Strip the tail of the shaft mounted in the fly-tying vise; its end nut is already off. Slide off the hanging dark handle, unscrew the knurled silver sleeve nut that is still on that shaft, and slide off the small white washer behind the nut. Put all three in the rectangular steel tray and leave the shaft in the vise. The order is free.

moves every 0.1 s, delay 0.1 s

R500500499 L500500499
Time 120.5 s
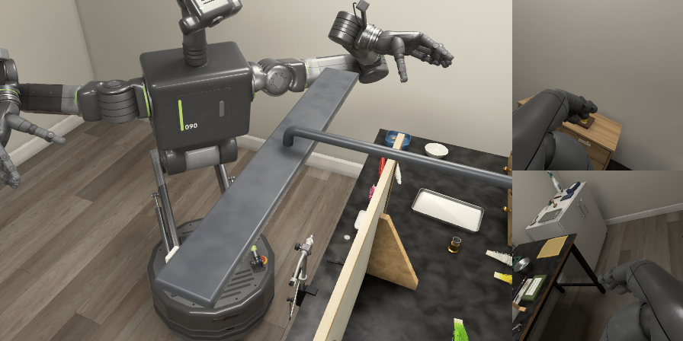C538 R388621420579553469457512410096t515488623i521606624m504606625r487607622l472604602e322636511 L596602483540545420409529470096t515512623i521394624m504394625r487393622l472396602e587637566

Lm500502500
Li498500500m500519499r500511501l500502501
Li496500500m500544485r500542494l502524507
Li495500500m502555462r502564467l506554496
Lm502542456r503552448l507561468
Li498500500m502518468r502524456l504538454
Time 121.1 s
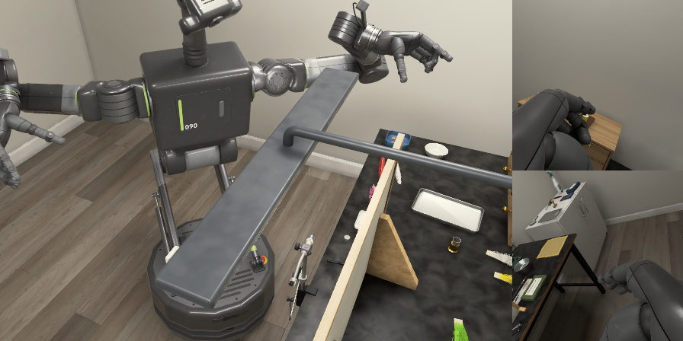C538 R388622420579553469457512410096t515488623i521606624m504606625r487607622l472604602e322636511 L596603483540545420409529470073t515512623i516395624m505452592r489457592l477449598e587637566

Ll502512463
Lm500501494r500500495l500500483
Lm500500496r500499495l501500494
Rm500498500 Lr500499496
Ri498500500m500481499r500489501l500498501 Lm500500498
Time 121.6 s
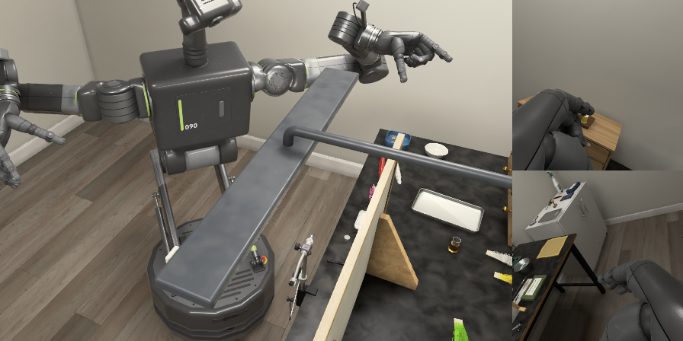C538 R388622420579553469457512410096t515488623i521606624m504606625r487607622l472604602e322636511 L596603483540545420409529470072t515512623i516395624m506456575r490460567l479461560e587637566

Ri496500500m500456485r500458494l502476507 Lr500500499
Ri495500500m502444462r502436467l506446496
Rm502458456r503448447l507439468
Ri498500500m502482468r502476456l504462454
Rl502488463
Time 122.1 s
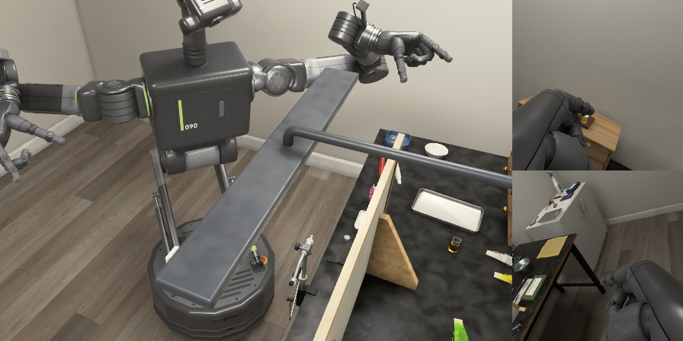C538 R388622420579553469457512410071t515488623i516604624m506544582r490539575l478539577e322636511 L596603483540545420409529470072t515512623i516395624m506456574r490460567l479461559e587637566

Rm500499494l500500483
Ri500499500m500500496r500501495l501500494
R508501497499498501500t500506501i500494501 L499506498500502502500t500494501i500505501
R519504495497496503500t500511501i499489501m500500498 L496515495500505504500t500489501i500511501
R530508491495493504500t500512501i499485501 L493521494500509506500t500489501i500511501
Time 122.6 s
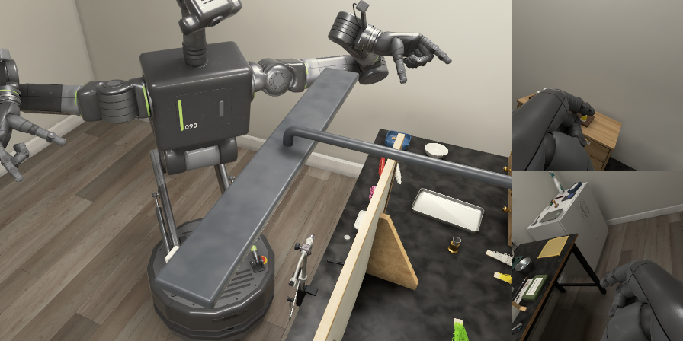C538 R391622419579554471460510409063t515493624i515599625m506544575r490540566l479539560e322636509 L595605482537546419407527473063t515507624i516400625m506456574r490460567l479461559e587641565

R535510489493491506500t500513500i500486500 L492521494500512507500t500487500i500512500
R539511487491489507500t500513500i500487500 L490519494500515508500t500487500i500513500
R542511487490489507500t500513500i500488500 L489517493500517509500t500487500i500513500
R542512488490489507500t500513500i500487500 L487515493500517508500t500487500i500513500
R542512488490489507500t500512500i500488500 L486515492499517507500t500488500i500512500
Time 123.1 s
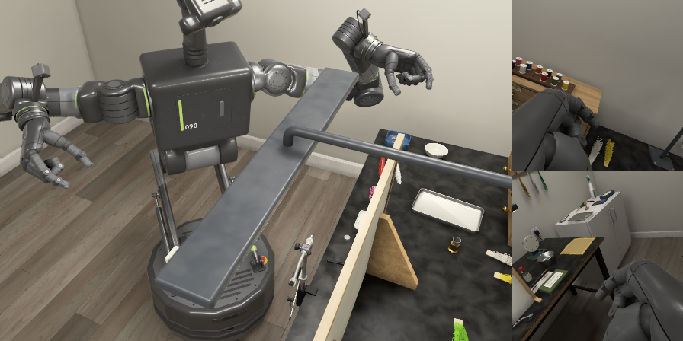C538 R411628413577559476477491403032t515513624i515577625m506544574r490540566l479539559e322633494 L588615479508549413401513498034t515487624i516420625m506456574r490460567l479461559e585659560

R543513489490488507500t500510500i500489500 L484514491498518506500t500490500i500512500
R544514489489488507500t500509500i500495500 L483514491498518506500t500491500i500510500
R544514490489489507500t500504500 L482515490498518505500t500492500i499504500
R545514491489489507500t500508498i501489497m500500499r500500499l500500499 L480515488497518505500t500497500i499503500
R545514492489489507500t500501500i500498500m500500501r500500499l500501500 L479516487496518505500i499500500
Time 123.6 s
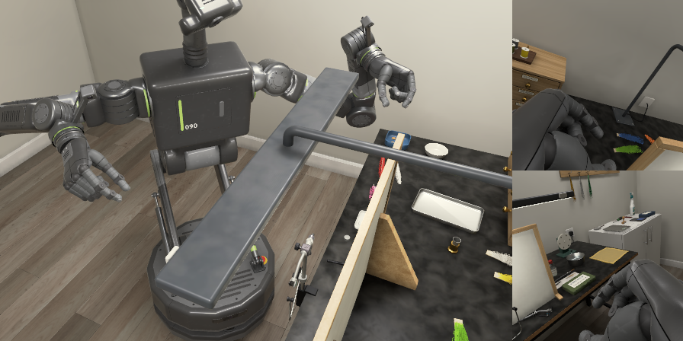C538 R434635408574565480499472404015t515525624i515567625m506543574r490540566l479539559e328635471 L578623474476544414404504529015t515474624i515432625m506456574r490460567l479461559e580674554

R545515492489489507500t500504499i500496499m501500500l500501500 L478517486496519505500t500496499i501507499m500500499r500500499
R546515493488489507500t501514497i501489497m500500498r500500498l500500499e526509457 L475520484495519505500t500498500i500501500m500500501
R546515494488489506500t500501500i500499500m500501500r500500501l500499500e529508460 L473522481495518504500t500495499i500505499m500500499
R546515495488489506500t501508498i501493498m500500499r500500499l500500499 L470524479494517504500t500501500i500498500m500500501
R546515496489489506500t499492502i499509502m500500502r500500501l500500501 L468527476493516505500i500498500
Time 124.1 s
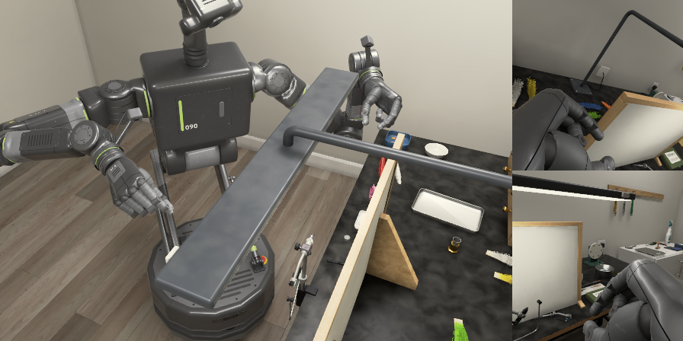C538 R457644405569569481522454414004t515533623i516559624m506544573r490540565l478539559e342639450 L564633465446534423418501558009t515471624i515436625m506457573r490460566l479461559e570690548

R547515496488489506500i499507502 L466530473492514505500
R546514497488489506500 L467531472492510505500
R546514498488489506500 L467533471492506504500
R545513498488489506500e536506476 L469534471493502504500
R545513498488489506500 L472535470493497504500
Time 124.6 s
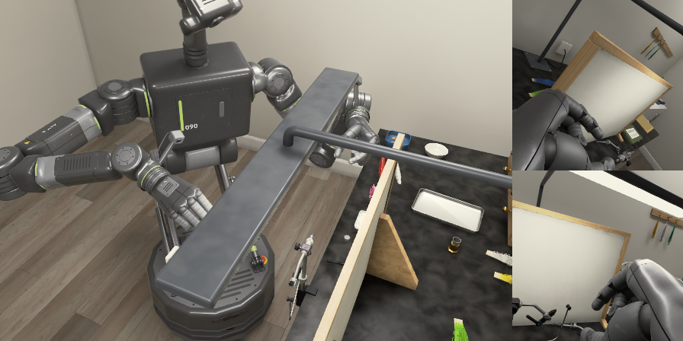C538 R481652403565573480544442431012t515527624i515566625m506544575r490540566l478539559e361645434 L547649451432519429428504570013t515473624i516434625m506457575r490460566l479461559e550707544

R545513498488489506500 L474536469494492505500
R544513499488490506500 L477536468495488505500e441522498
R542513499488490506500 L480534468495485505500e448515502
R539512499489490506500 L483530470496484505500e454510500
R535513498491491505500 L486524473498484505500e458507492
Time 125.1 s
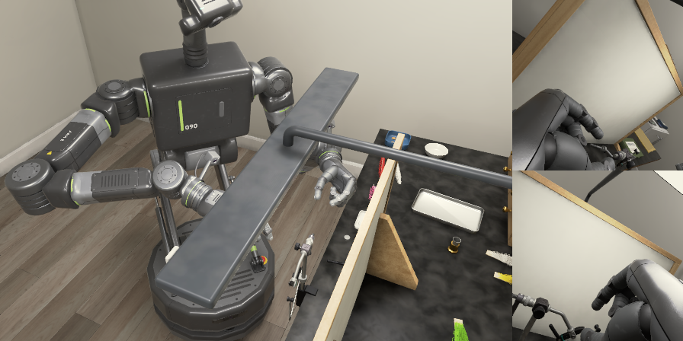C538 R503659402561576476562436454013t515527624i515566625m506544575r490540566l478539559e380646426 L536667433447507415415503553013t515473624i516434625m506456575r490460566l479461559e522717543

R529512497493493504500 L488515475499488503500e470504487
R522512497495495503500 L489508478499493501500e486501485
R514507498497497501500 L493502485e497500489
R506504500 L497500494
hold
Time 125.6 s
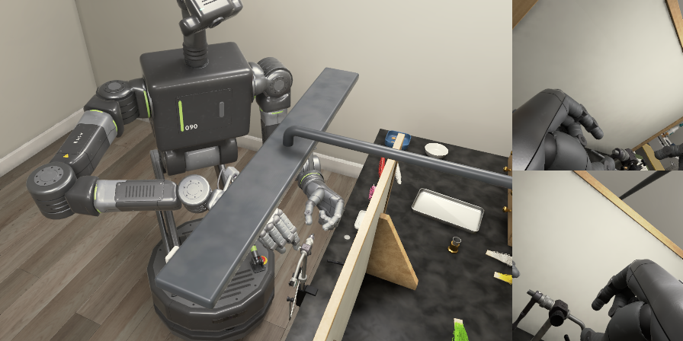C538 R514665400559577475568436465013t515527624i515566625m506544575r490540566l478539559e390646424 L532671423457504410410501543013t515473624i516434625m506456575r490460566l479461559e514718538

hold
hold
hold
R499498501 L501499501
hold
L501499502
